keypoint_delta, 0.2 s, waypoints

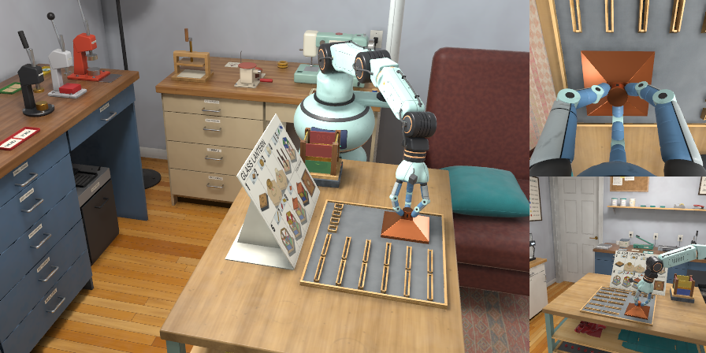R 410 854 1369, -6 97 -25, -72 13 68, 25, tips 0 -21 146, 18 10 146, -17 10 146. Base. Camera 1780, 0 48 88, 100 0 0

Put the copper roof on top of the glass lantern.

R500492502489502506511498486t500516493i482490490m519488489 B500500500
